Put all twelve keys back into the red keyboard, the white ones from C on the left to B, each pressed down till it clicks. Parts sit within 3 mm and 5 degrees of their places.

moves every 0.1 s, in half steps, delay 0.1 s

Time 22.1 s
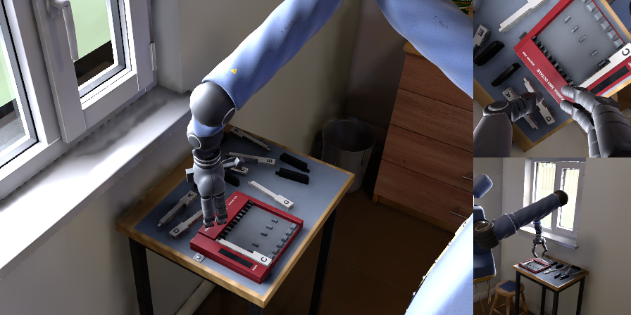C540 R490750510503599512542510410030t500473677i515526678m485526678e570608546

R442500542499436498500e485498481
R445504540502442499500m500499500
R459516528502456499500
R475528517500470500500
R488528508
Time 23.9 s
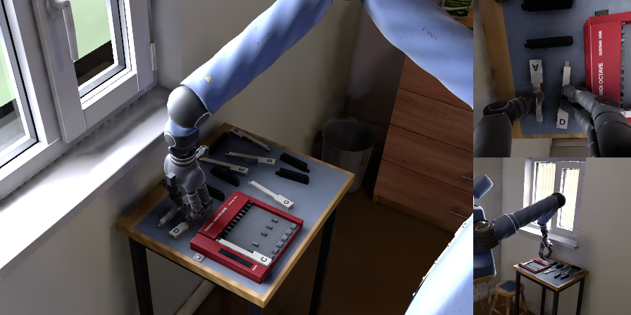C540 R479760519500599512575508434030t500473677i515526678m485525678e564614542

R491504494
R483504492
R473504489
R467502486m500503501e473510475
R464500483
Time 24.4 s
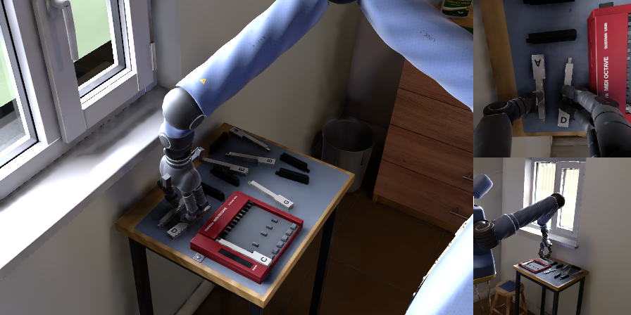C540 R474761518500599511575508434029t500473677i515526678m485524677e560615539

R467502484m500503501
R472502488
R480502492
R488502493
hold
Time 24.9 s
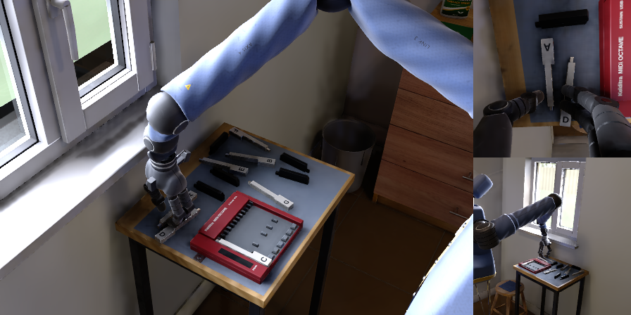C540 R467761515500599511575508434030t500473677i515526678m485525678e556617535

hold
hold
R501488497m500502502
R500478493
R496476469496502501500
R492484442487502499500m500499499
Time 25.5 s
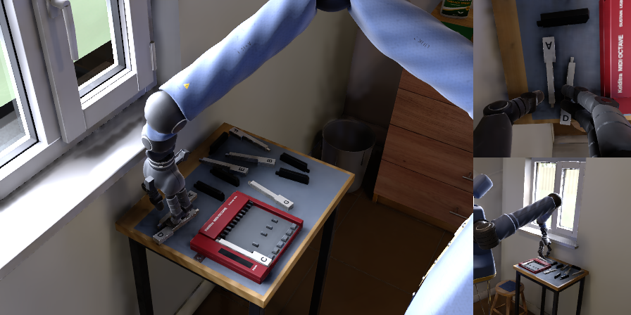C540 R467758514500599511575508434031t500473677i515526678m485527679e556615534

R490496439484502498500m500498499
R491502451487502499500
R495500467493502500500
R498500479496502501500e496506498
Re496504498
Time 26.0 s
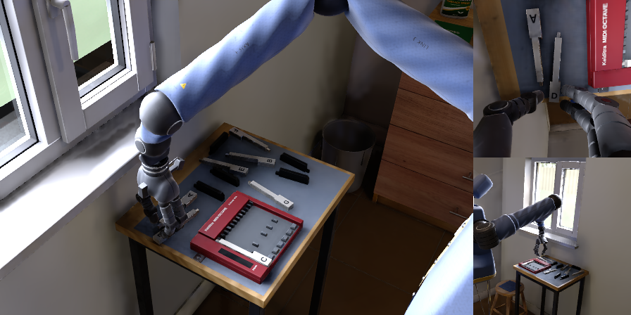C540 R464758502500600501573501432030t500473677i515526678m485526679e555618535

hold
hold
hold
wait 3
R501508497
R502518496500498500500
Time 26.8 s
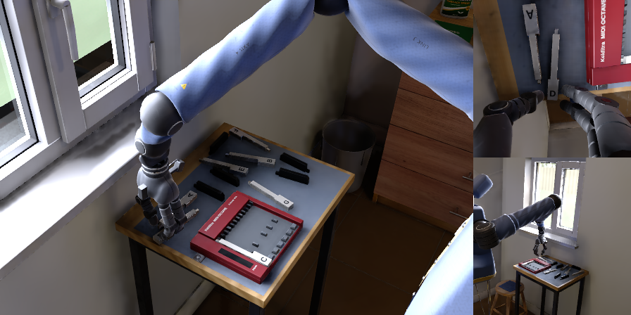C540 R464758501500600500573500432030t500473677i515526678m485526679e555619535

R502528496
R502528499
R500522500
R499512498
Rt500499500
